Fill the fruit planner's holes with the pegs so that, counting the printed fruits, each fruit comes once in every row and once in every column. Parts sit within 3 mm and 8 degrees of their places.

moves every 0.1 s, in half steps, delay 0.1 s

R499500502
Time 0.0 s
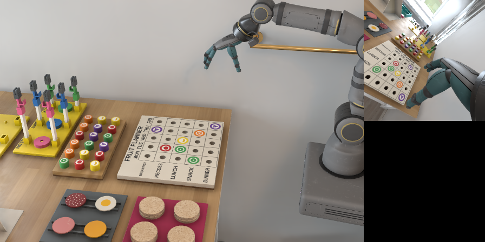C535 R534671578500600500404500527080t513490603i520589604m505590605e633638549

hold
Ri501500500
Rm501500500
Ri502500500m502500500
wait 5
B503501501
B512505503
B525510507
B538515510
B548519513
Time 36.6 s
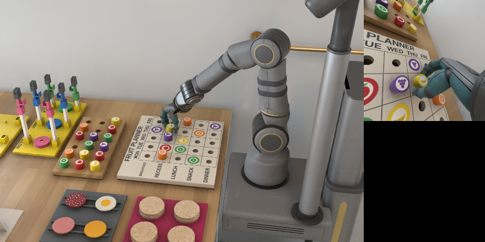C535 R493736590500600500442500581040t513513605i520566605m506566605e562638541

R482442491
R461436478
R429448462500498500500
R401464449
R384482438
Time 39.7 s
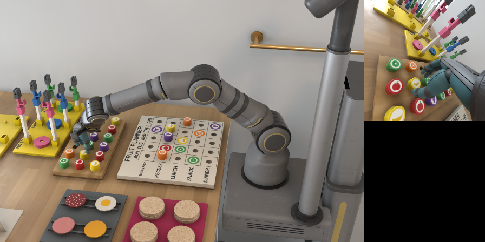C535 R425730553500600500440500580038t513514605i520566605m506565605e518661532

R500534500t500506499i500497500m500497499
R500528500t500503500i500496500m500496500
R500518500i500495500m500495500
Rt500502500i500495500
R500504503t500503500i500496500m500496500
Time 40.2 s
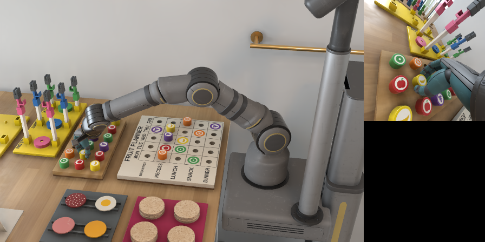C535 R425735553500600500440500580027t513520604i520560605m505560605e517662531

Rt500498500i500495500m500495500
R500500503t500499500i499500500m499500500
R500492500t500506499i499498499m500499499
R500482500t501513498i499497499m500498499
R500466500t501514497i500495499m500495498
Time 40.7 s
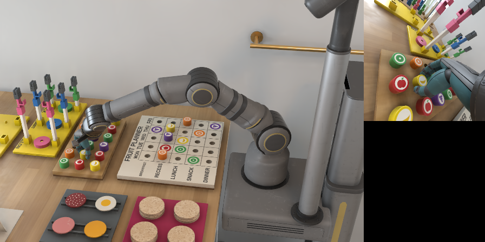C535 R425735553500600500440500580025t513520604i520558605m505558605e517662531

R503454502i500494499m500494498
R518442503t501512497i499492499m500493498
R540440503
R572448504i499493498
R601464505500502500500
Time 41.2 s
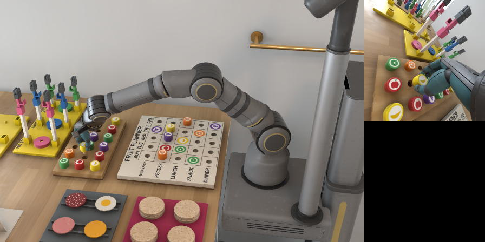C535 R428725553500600500440500580023t513522604i520558606m505557605e523655532

R619482504
R628494506
R629498504500502497500
R630502507
R628506506
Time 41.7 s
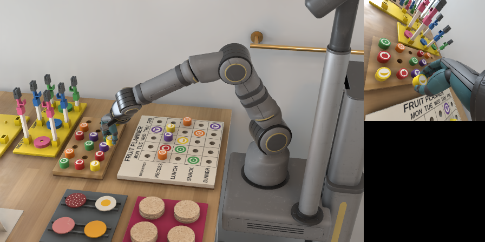C535 R452722554499600500441499580023t513521604i520558605m505557605e544642533

R621514505498502499500
R599528504
R572540504
R540544503501502498500
R519538502
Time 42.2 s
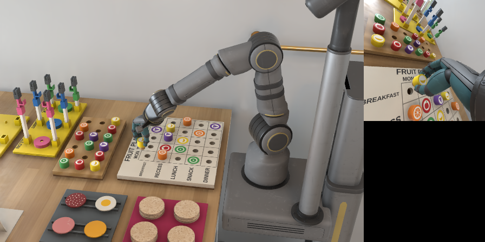C535 R474727555499600500441500581023t513521604i520557605m505557605e558639536

R504526501
R500516500
hold
hold
hold
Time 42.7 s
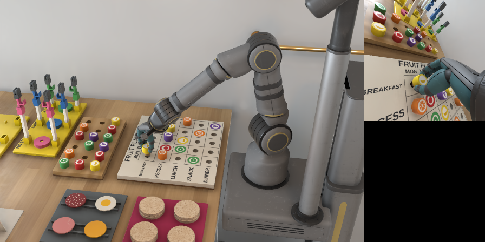C535 R475731555500600500442500581023t513521604i520557605m505557605e556639536

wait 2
R499504502
R500508500
R500512500
R502512501
R499514502
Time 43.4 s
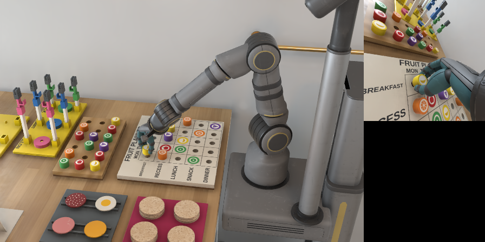C535 R475733555500600500442500581023t513521604i520557605m505557605e555639536

R499514502
R499514502
R499512502t500508498i500496499m500496499
Rt500501500i500499500m500499500
Rt500499500i500501500m500501500
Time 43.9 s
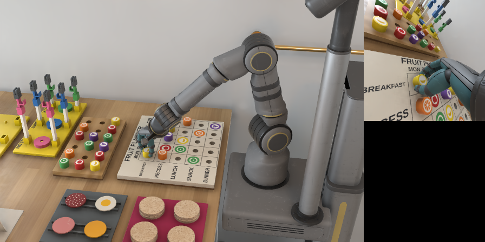C535 R475736555500600500442500581024t513521604i521558605m506558605e553639535

Rt500499500i500502500m500502500
Rt500498500i500502500m500502500
Rt500498500i500503500m500503500
Rt500493500i500506500m500506500
Rt500494500m500506500
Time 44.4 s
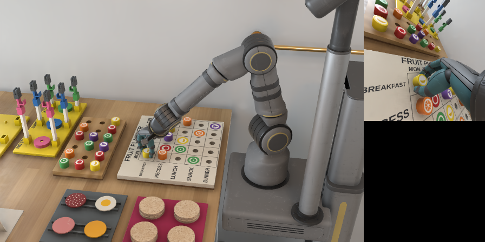C535 R475736555500600500442500581032t513517605i521562605m506562605e553639535

R500498500
hold
hold
R500486503
R498470503
R486450512
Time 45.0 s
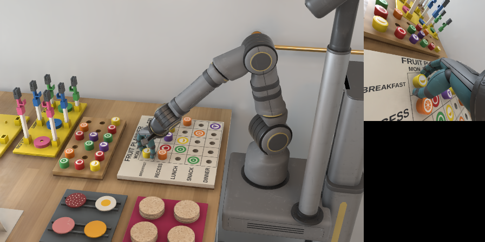C535 R475735555500600500442500581040t513513604i521565605m506566605e555639535

R465438524
R435444544
R407460561500498500500
R389480572
R381492579500498500500
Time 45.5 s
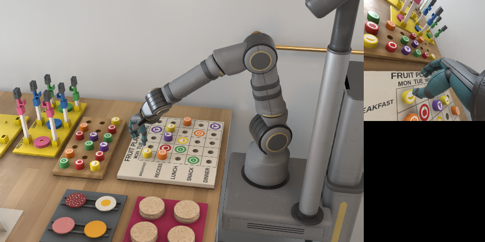C535 R464724562500600500442500581040t513513604i521565605m506566605e548641535

R379498582
R379500582
R377502581500498503500e399566542
R379502579e402576551
R380504580500498503500e405590557
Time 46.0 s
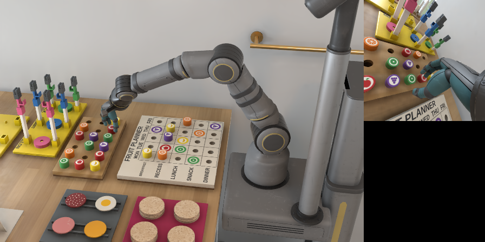C535 R439724578501600500441500580040t513513604i521565605m506566605e526652541

R385506577
R405518564499498502500
R430528547
R458530529
R479524514
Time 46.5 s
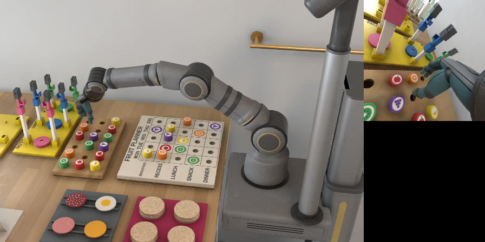C535 R419727591501600499440501580040t513513604i521565605m506566605e511672550

hold
hold
hold
R499512502t500502500i499498500m500498500
R499524502t500505500
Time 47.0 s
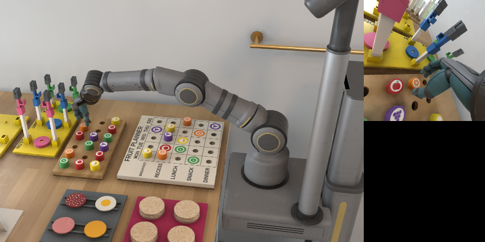C535 R417729592500600499440500580040t513513604i521565605m506566605e510674551

R499534502t500509499i499496500m500496499
R500534500t500502500i500499500m500499500
R500526500t500505499i500497499m500497499
R500518500t500502500i500496500m500496500
Rt500503500
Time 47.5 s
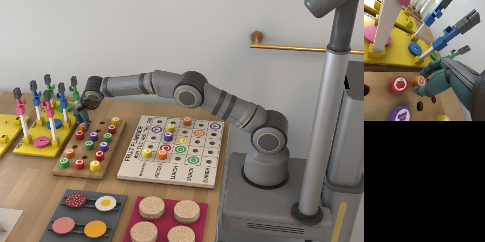C535 R417735592500600500440500580029t513519604i520561605m506562605e510676551

Rt500498501i500497501m500496501
Ri500496500m500496500
Rt500498500i500495500m500496500
R500492500i500494500m500495500
R500482500t500502500i500499500m499500500
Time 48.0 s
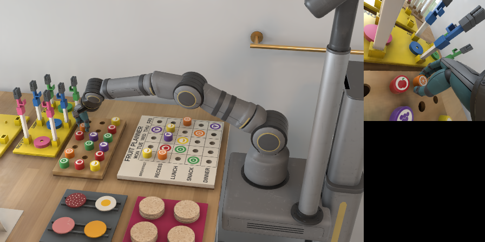C535 R417736592500600500440500580026t513517605i520556606m506556605e509676551

R500466500t501508499i500498499m500499499
R504452498t501514497i500496498m500497498
R520442493t501516496i499494498m500494498
R541438486t501514497i499493498
R572448471i499492498m500493498
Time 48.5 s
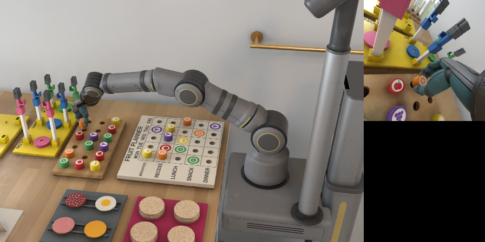C535 R418728591500600500440500580023t513520604i520556605m505556605e512670550

R597464460
R616482452500502500500
R625494449
R628500449
R627500447500502497500
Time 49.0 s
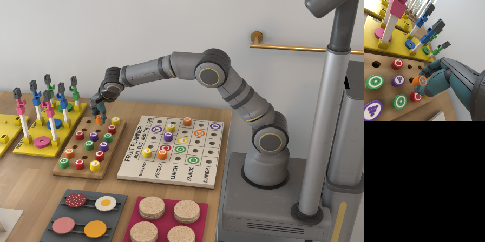C535 R439722583499600500440499580023t513520604i521555605m506556605e531649541

R625500449
R625500449500502497500
R624506451
R619512451
R597528460
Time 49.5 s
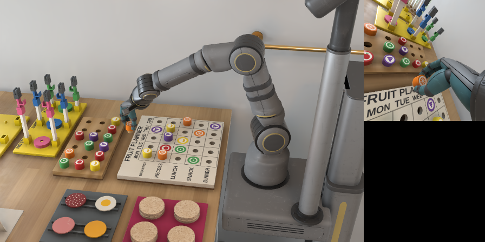C535 R465723572499600500441499581023t513520604i521555605m506556605e553639538

R572540471500502497500
R539544484
R518538493
R504526498
R500516500
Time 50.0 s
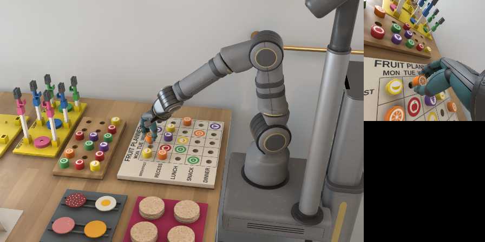C535 R477730567500600500442500581023t513520604i521555605m506556605e558639538

R499508502
hold
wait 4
R497500500
hold
hold
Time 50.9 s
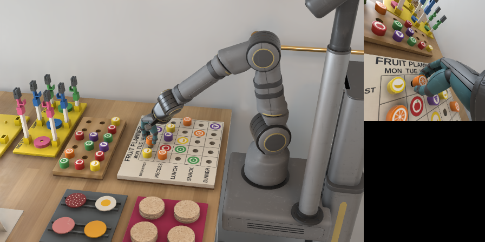C535 R477732567500600500442500581023t513520604i521555605m506556605e557639538

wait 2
R500502500t502514497
R500504500
R500508500
R499510502
R499514502
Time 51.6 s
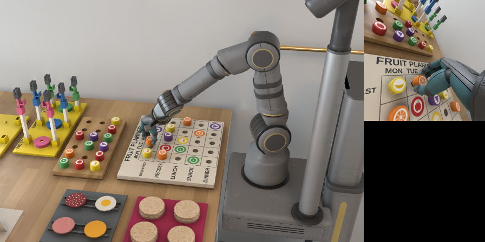C535 R477732567500600500442500581023t513520605i521555605m506556605e556639538

R499514502
R500516500
R500514500
R500512500t501508499i499495499m500496499
Rt500501500i500499500m500499500
